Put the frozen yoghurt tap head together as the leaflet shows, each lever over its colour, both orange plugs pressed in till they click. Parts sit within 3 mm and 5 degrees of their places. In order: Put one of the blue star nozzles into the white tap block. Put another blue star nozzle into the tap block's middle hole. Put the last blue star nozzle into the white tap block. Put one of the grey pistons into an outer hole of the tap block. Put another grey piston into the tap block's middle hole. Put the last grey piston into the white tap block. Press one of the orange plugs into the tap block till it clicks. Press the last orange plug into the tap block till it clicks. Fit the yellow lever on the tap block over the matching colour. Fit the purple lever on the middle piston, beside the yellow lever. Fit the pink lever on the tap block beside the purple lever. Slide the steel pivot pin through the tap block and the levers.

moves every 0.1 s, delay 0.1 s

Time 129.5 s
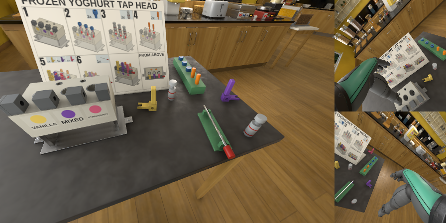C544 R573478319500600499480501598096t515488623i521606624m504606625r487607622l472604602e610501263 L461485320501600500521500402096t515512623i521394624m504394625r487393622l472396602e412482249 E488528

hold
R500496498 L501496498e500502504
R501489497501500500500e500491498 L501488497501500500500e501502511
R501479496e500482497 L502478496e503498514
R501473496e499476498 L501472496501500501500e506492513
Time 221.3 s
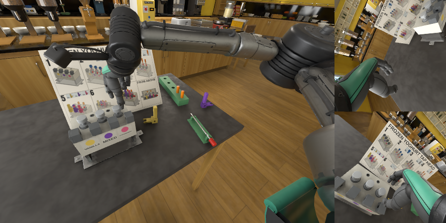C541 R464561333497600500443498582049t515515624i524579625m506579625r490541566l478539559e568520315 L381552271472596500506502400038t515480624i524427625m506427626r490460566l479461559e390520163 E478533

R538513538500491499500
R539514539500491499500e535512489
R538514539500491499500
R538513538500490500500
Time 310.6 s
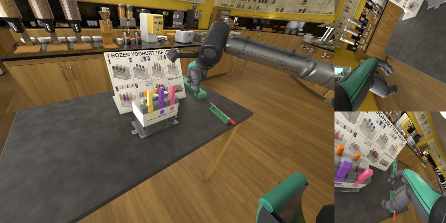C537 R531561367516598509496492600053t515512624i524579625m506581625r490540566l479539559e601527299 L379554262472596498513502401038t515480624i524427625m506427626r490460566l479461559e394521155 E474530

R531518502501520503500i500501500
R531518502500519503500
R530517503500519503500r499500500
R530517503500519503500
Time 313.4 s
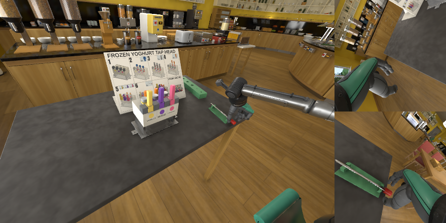C537 R587602371500600500592500539038t515520624i524572625m506573625r490540566l479539560e610538290 L379554262472596498513502401038t515480624i524427625m506427626r490460566l479461559e394521155 E474530

Rt500504500i500495500m500495500
Rt499504500i500495500m500495500
Rt499504500i500495500m500495500
Rt500504500i500495500m500495500
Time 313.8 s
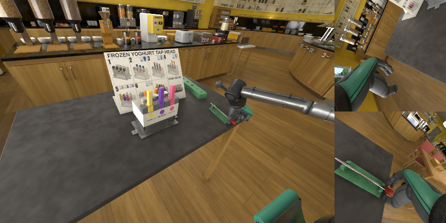C537 R587603372500600500592500539027t515525624i524566625m506566625r490540566l479539560e610538290 L379554262472596498513502401038t515480624i524427625m506427626r490460566l479461559e394521155 E474530

Rt500505500i500495500m500495500
Rt500505500i500495500m500495500
Rt500505500i500495500m500495500
Rt500505500i500495500m500495500
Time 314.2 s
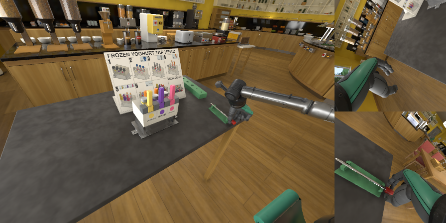C537 R587603372500600500592500539016t515530625i524560626m506561625r490540566l479539560e610538290 L379554262472596498513502401038t515480624i524427625m506427626r490460566l479461559e394521155 E474530

Rt500501500i500499500m500499500
Rt501512497i499495498m500496498r500500499l500501499
Rt502522492i498490496m499491495r500500497l500500497
Rt503529488i498486494m499488493l501500497
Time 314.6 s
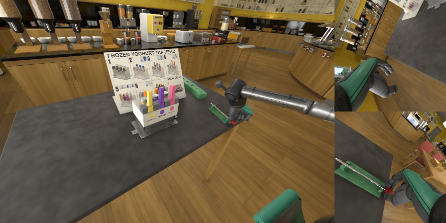C537 R587603372500600500592500539013t515531624i524559625m507559625r490540565l479539558e610538290 L379554262472596498513502401038t515480624i524427625m506427626r490460566l479461559e394521155 E474530

R500499500m499488494r500500497l501500497
R500496500t503528489i497485494m499486494r500500497l501501497
R500488500t503527489
R499480500r500500497l500500498
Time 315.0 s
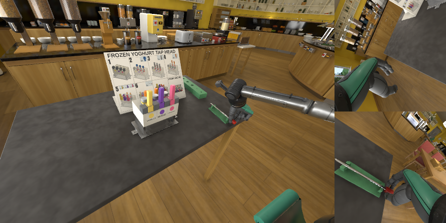C537 R587601372500600500592500539012t515532624i523559625m506559625r490540561l479540555e610538290 L379554262472596498513502401038t515480624i524427625m506427626r490460566l479461559e394521155 E474530

R496474502500498500500l500500498
R493472504500495500500r500501497l500500498
R491478506500489500500
R491485507500484500500r500501498l500501498
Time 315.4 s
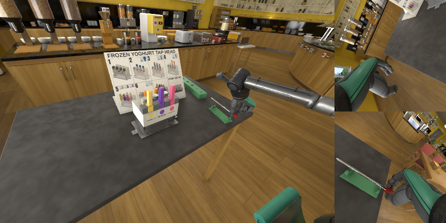C537 R584591373500600500589500546012t515532624i523559625m506559625r490541558l479540553e610537289 L379554262472596498513502401038t515480624i524427625m506427626r490460566l479461559e394521155 E474530

R491490507500481500500
R490491508501481500500
R488492509501481500500r500501499l500501499
R487492510500480500500
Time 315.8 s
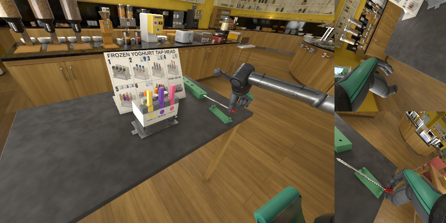C537 R580587376500600500574500568012t515532624i523559625m506559625r490541557l478541551e611537288 L379554262472596498513502401038t515480624i524427625m506427626r490460566l479461559e394521155 E474530

R487492510500480500500
R487493510500480500500r500501499
R487493510501481501500
R487493510501481501500
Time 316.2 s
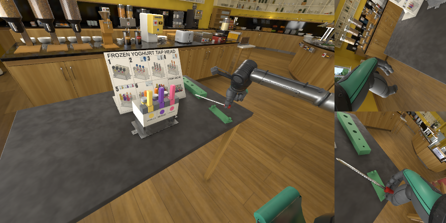C537 R574585381500600500552500586012t515532624i523559625m506559625r490543556l478542550e611537288 L379554262472596498513502401038t515480624i524427625m506427626r490460566l479461559e394521155 E474530

R487493510501481500500
R487493510500480500500
R487493510500480500500
R487492510500481500500
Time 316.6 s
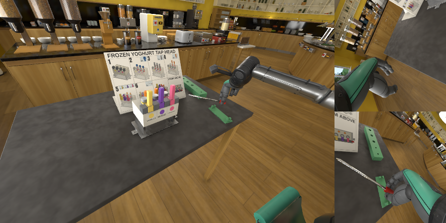C537 R569582385500600500526500597012t515532624i523559625m506559625r490543556l478542550e610537289 L379554262472596498513502401038t515480624i524427625m506427626r490460566l479461559e394521155 E474530

R487492510501481500500
R487493510501481501500
R487493510500480501500
R487492510500480500500
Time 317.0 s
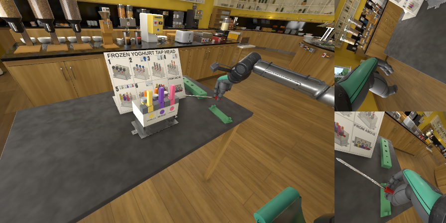C537 R564579389500600500499500600012t515532624i523559625m506559625r490543556l478542550e609536291 L379554262472596498513502401038t515480624i524427625m506427626r490460566l479461559e394521155 E474530

R487492510500480500500
R487493509500481500500e494495508
R487493510501481500500e493493510
R487492510501481500500
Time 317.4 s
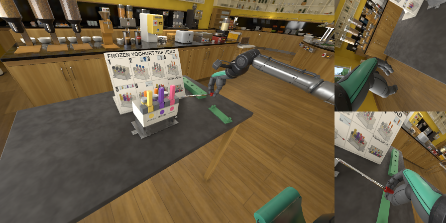C537 R558577393500600500471500596012t515532624i523559625m506559625r490543556l478542550e606535295 L379554262472596498513502401038t515480624i524427625m506427626r490460566l479461559e394521155 E474530

R488493510500481500500
R488493509500481501500
R490495507500485501500
R493496505500489500500
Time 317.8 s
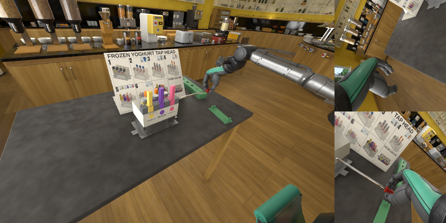C537 R553574397500600500448500586012t515532624i523559625m506559625r490543556l478542550e601533300 L379554262472596498513502401038t515480624i524427625m506427626r490460566l479461559e394521155 E474530

hold
hold
hold
hold
R500499500
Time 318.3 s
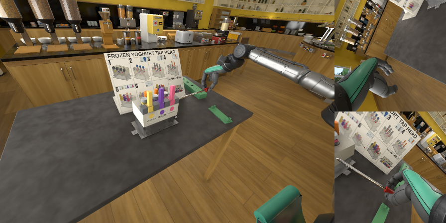C537 R552574398500600500444500583012t515532624i523559625m506559625r490543556l478542550e600533301 L379554262472596498513502401038t515480624i524427625m506427626r490460566l479461559e394521155 E474530

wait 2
R497501498500500501500
R493502497499500502500
R492502496498499502500
R492501496t502527489m499486493
R493501495
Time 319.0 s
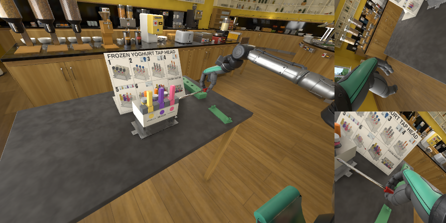C537 R550575396498600498444501583012t515532624i523559625m506559625r490543556l478542550e600533301 L379554262472596498513502401038t515480624i524427625m506427626r490460566l479461559e394521155 E474530

R493500495
R493499496
R492499495500500501500
R488499492
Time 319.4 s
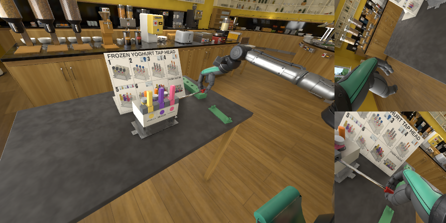C537 R547575395498600498444501583012t515532624i523559625m505559625r490543556l478542550e600533301 L379554262472596498513502401038t515480624i524427625m506427626r490460566l479461559e394521155 E474530

R484500489
R479499486
R475499484
R474499483e501496500
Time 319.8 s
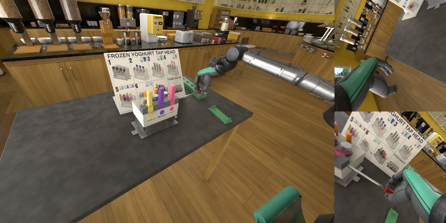C537 R540575390497600498444500583012t514532624i523559625m505559625r490543556l478542550e601533300 L379554262472596498513502401038t515480624i524427625m506427626r490460566l479461559e394521155 E474530

R474500482
R474499482
R474499482
R473499482
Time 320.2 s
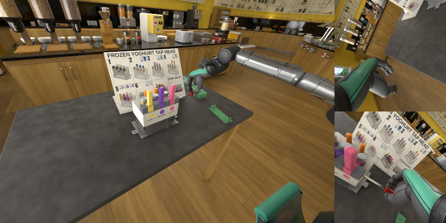C537 R529574382497600498444500583012t514532624i523559625m505559625r490543556l478542550e601532300 L379554262472596498513502401038t515480624i524427625m506427626r490460566l479461559e394521155 E474530

R474499483
R477499485
R481499488
R486500491
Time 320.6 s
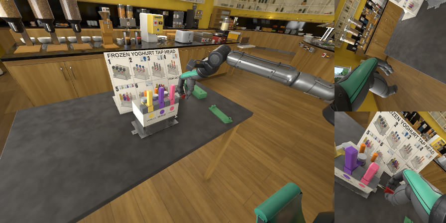C537 R519574376497600498444500583012t514532624i523559625m505559625r490543556l478542550e599532302 L379554262472596498513502401038t515480624i524427625m506427626r490460566l479461559e394521155 E474530

R490500494
R492500495
R492499495
hold
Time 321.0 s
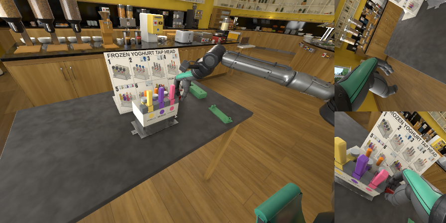C537 R515574373497600498444500583012t514532624i523558625m505559625r490543556l478542550e598531302 L379554262472596498513502401038t515480624i524427625m506427626r490460566l479461559e394521155 E474530

hold
hold
hold
R499499500
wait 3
R499499499500500500500t501518494i499492497m500492496
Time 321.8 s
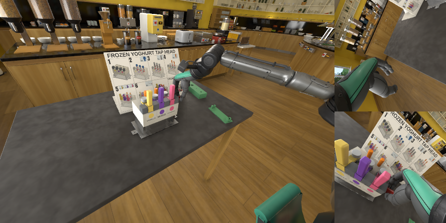C537 R515574373497600498444500583012t514531624i523558625m505559625r490543556l478542550e598531302 L379554262472596498513502401038t515480624i524427625m506427626r490460566l479461559e394521155 E474530

Rt500503499i500499499m500499499
Rt500499500i500501500m500501500
Rt500499500i500501500m500501500
Rt500499500i500502500m500502500
Rt500498500i500503500m500502500
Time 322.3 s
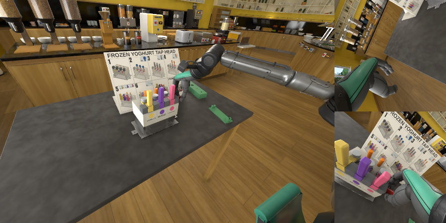C537 R515574373497600498444500583017t514529625i522560625m505561625r490543556l478542550e598531302 L379554262472596498513502401038t515480624i524427625m506427626r490460566l479461559e394521155 E474530

Rt501494500i500509500m500507500r500499502l500499502
R500500500t501493500i501511500m500509500r500499503l501498505
Rt501496500i501508500m501508500r500500505l500499504
Ri501503500r500500505l501499506
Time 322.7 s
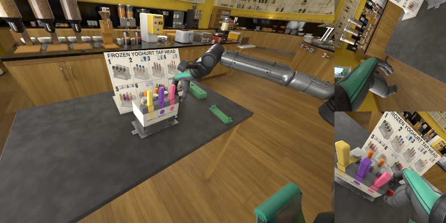C537 R514574373497600498444500583033t515523625i523571625m505569625r490542559l478540554e598531302 L379554262472596498513502401038t515480624i524427625m506427626r490460566l479461559e394521155 E474530

Rr500499503
Ri500499500r500500502l501499504
Rr500500502l500500502
hold
Rr499500502
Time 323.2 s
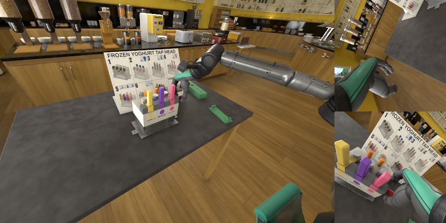C537 R515574373497600498444500583033t515523625i524571625m506571625r490542564l479539560e598531302 L379554262472596498513502401038t515480624i524427625m506427626r490460566l479461559e394521155 E474530

hold
R502499501r500499501
R508496505r500499501
R514491509
R517485512
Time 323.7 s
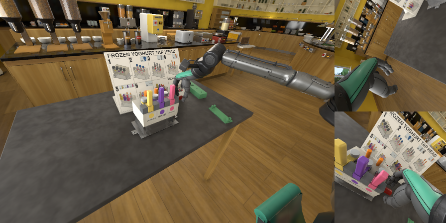C537 R518573375497600498444500583033t515523625i524571625m506571625r490541565l478539560e599531302 L379554262472596498513502401038t515480624i524427625m506427626r490460566l479461559e394521155 E474530

R518476512
R519464512
R519455512
R518451512
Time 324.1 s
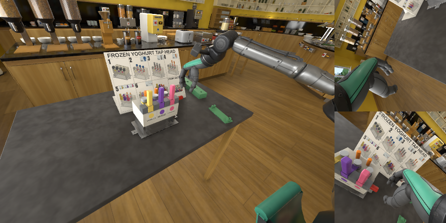C537 R525559380497600498444500583033t515523625i524571625m506571625r490541566l478539560e599529302 L379554262472596498513502401038t515480624i524427625m506427626r490460566l479461559e394521155 E474530

R517455511
R514465509
R509477505e495490502
R504489502
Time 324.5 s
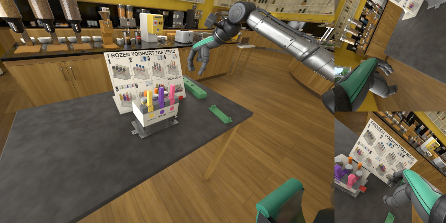C537 R531545384497600498444500583033t515523625i524571625m506571625r490541566l478539560e597525303 L379554262472596498513502401038t515480624i524427625m506427626r490460566l479461559e394521155 E474530

hold
hold
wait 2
R500492500
R500483500
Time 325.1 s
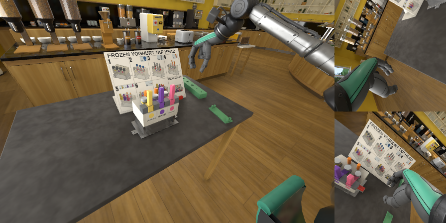C537 R531544384497600498444500583033t515523625i524571625m506571625r490541566l478539560e596524303 L379554262472596498513502401038t515480624i524427625m506427626r490460566l479461559e394521155 E474530

R500473500
R500468500
R500471500
R500479500
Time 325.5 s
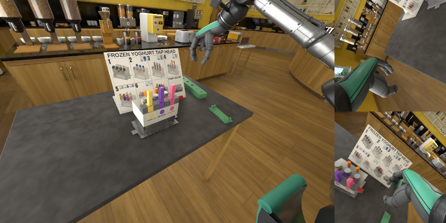C537 R531532384497600498444500583033t515523625i524571625m506571625r490541566l478539560e593521305 L379554262472596498513502401038t515480624i524427625m506427626r490460566l479461559e394521155 E474530

R500489500
hold
hold
hold
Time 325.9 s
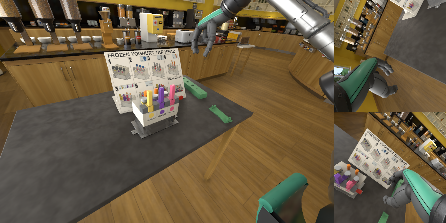C537 R531529384497600498444500583033t515523625i524571625m506571625r490541566l478539560e592520305 L379554262472596498513502401038t515480624i524427625m506427626r490460566l479461559e394521155 E474530

hold
hold
hold
hold
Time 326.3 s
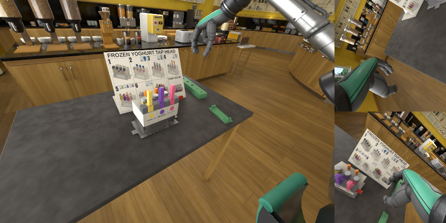C537 R531529384497600498444500583033t515523625i524571625m506571625r490541566l478539560e592520305 L379554262472596498513502401038t515480624i524427625m506427626r490460566l479461559e394521155 E474530

hold
hold
hold
hold
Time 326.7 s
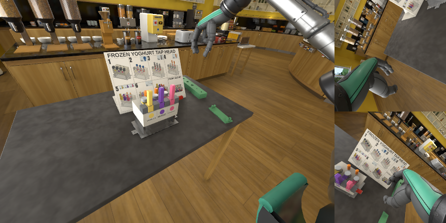C537 R531529384497600498444500583033t515523625i524571625m506571625r490541566l478539560e592520305 L379554262472596498513502401038t515480624i524427625m506427626r490460566l479461559e394521155 E474530

done
